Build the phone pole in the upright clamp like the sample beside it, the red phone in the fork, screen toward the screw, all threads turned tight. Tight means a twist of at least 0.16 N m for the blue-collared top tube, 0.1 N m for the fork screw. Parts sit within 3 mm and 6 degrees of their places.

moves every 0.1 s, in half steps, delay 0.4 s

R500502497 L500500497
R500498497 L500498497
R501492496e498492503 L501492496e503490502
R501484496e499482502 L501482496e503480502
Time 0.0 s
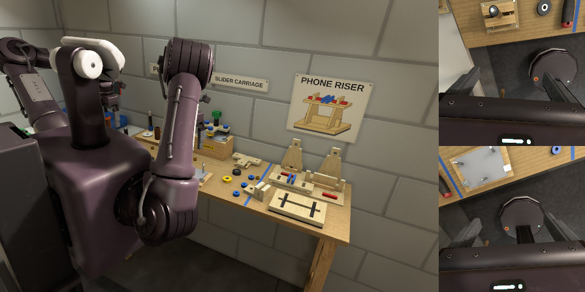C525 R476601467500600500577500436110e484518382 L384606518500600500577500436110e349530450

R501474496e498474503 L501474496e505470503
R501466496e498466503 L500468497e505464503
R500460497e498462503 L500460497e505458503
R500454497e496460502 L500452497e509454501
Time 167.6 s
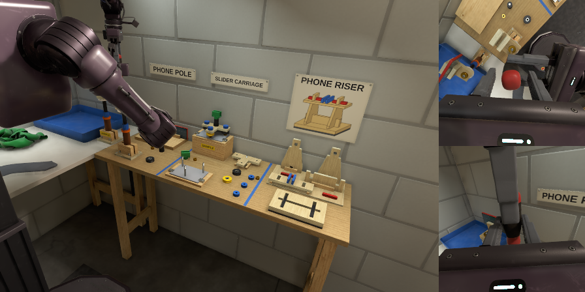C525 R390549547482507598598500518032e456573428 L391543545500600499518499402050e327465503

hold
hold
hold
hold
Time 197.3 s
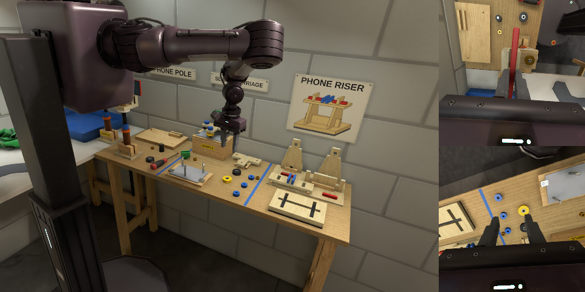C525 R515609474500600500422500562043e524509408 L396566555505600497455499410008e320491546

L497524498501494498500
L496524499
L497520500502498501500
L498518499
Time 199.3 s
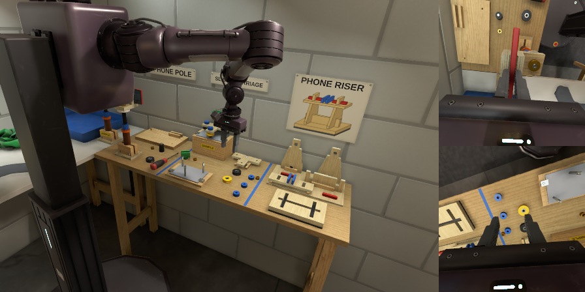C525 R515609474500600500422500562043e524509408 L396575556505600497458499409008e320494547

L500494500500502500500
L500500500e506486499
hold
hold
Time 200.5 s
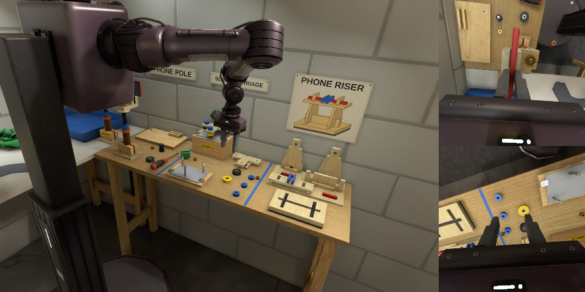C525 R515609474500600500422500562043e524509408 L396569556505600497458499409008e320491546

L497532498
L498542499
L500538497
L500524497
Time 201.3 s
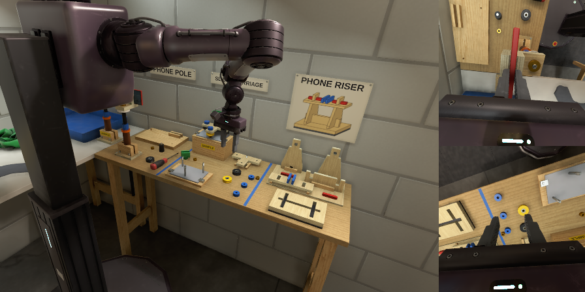C525 R515609474501600500422500562043e524509408 L396578556505600497458499409009e322494548

L498520499
L497512498
L498504496
L500500497
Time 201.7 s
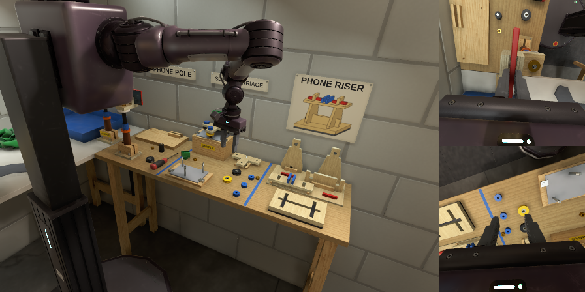C525 R515609474500600500422500562043e524509408 L396578556505600497458499409008e322494548

L501498496503502500500
hold
L499500494
L498502496
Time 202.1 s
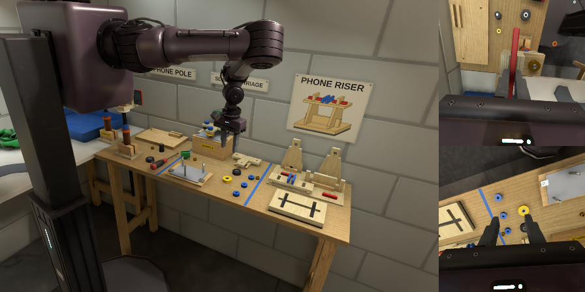C525 R515609474500600500422500562043e524509408 L396578556504600496458499409008e322494548

hold
hold
L498502499500500500514
hold
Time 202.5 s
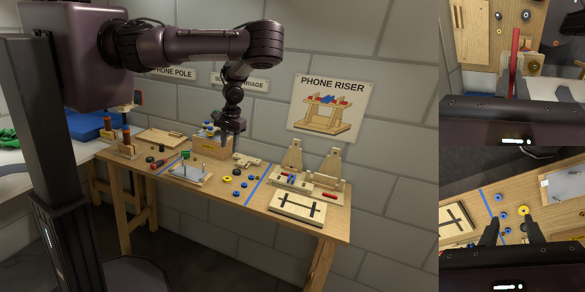C525 R515609474500600500422500562043e524509408 L396578555505600498457500410008e322494548

hold
hold
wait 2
L498498499
L498478496e501484496
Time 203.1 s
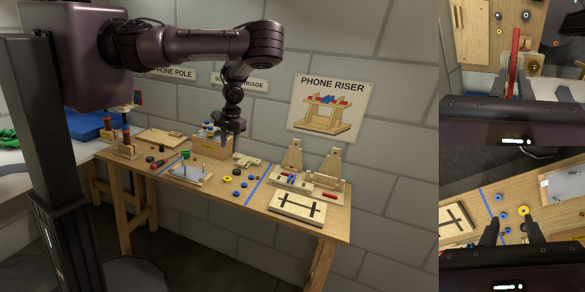C525 R515609474500600500422500562043e524509408 L396578555505600497457500410022e321494548

L500458490
L505454462
L509462428
L512474413
L512486410
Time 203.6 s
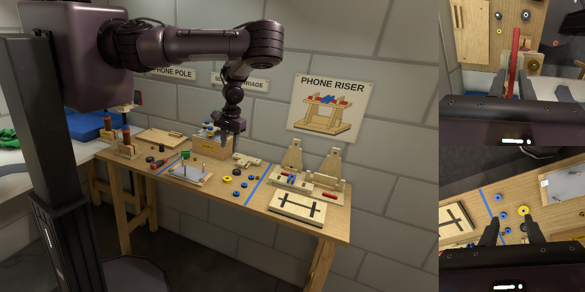C525 R515609474500600500422500562043e524509408 L396576555505600498457500410022e321493547

L510492426
L508496447e519500511
L502498472e511512512
L499502492e504508505
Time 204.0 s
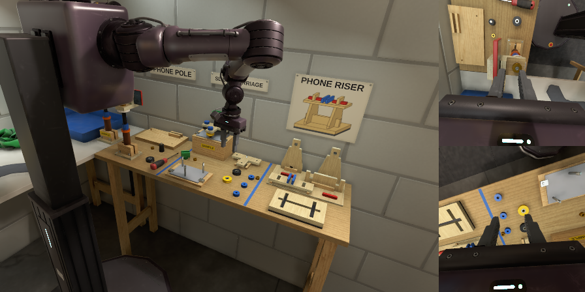C525 R515609474500600500422500562043e524509408 L398567543505600498457500410022e322490546

hold
hold
hold
hold
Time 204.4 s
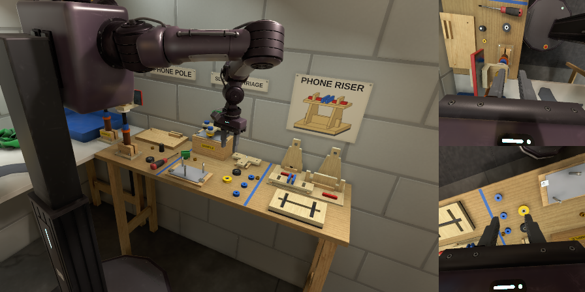C525 R515609474500600500422500562043e524509408 L400566531504600498457500410022e325489548

hold
hold
hold
hold
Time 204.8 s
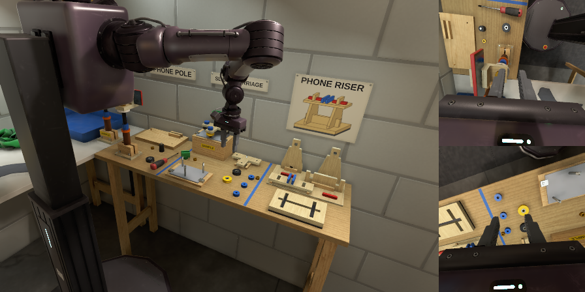C525 R515609474500600500422500562043e524509408 L400566531504600498457500410022e325489548

hold
hold
hold
hold
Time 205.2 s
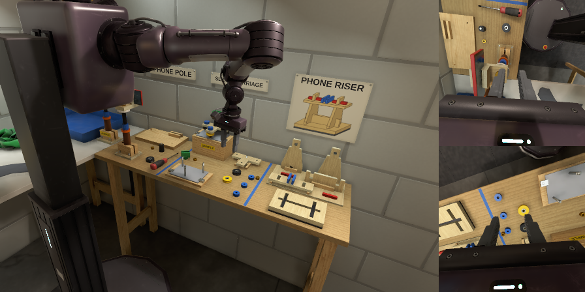C525 R515609474500600500422500562043e524509408 L400566531504600498457500410022e325489548

hold
hold
hold
hold
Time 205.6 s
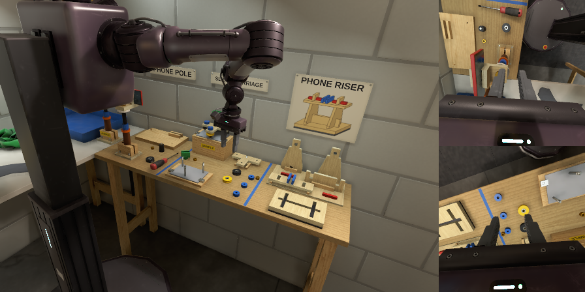C525 R515609474500600500422500562043e524509408 L400566531504600498457500410022e325489548

done
